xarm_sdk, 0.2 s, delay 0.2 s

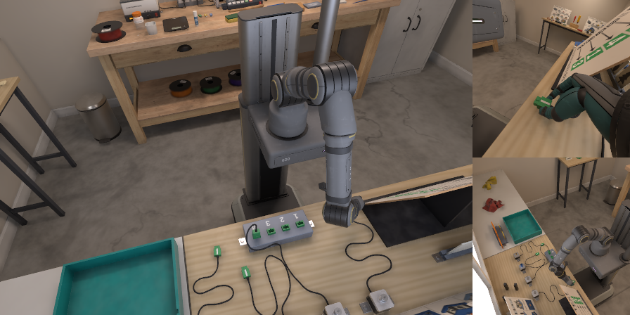R 348 95 29, -48 0 -88, 1 100 0, 8, tips 13 24 105, 13 52 106, 6 37 55. Base. Camera 742 -302 783, -67 11 -73, 23 97 -7
arm.set_servo_cartesian([347.7, 94.6, 28.8, -180.0, -28.5, 179.6])
arm.set_gripper_position(80)
arm.move_thumb(13.0, 23.9, 104.5)
arm.move_index(12.7, 51.5, 105.8)
arm.move_middle(5.8, 36.7, 54.7)
base.move(0.0, 0.0, 0.0)

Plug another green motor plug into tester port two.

arm.set_servo_cartesian([354.4, 47.1, 90.2, -180.9, -2.1, 179.5])
arm.set_gripper_position(0)
arm.move_thumb(14.2, 38.1, 100.1)
arm.move_index(15.0, 36.6, 100.4)
arm.move_middle(5.8, 37.7, 52.4)
base.move(0.1, 0.1, 0.0)
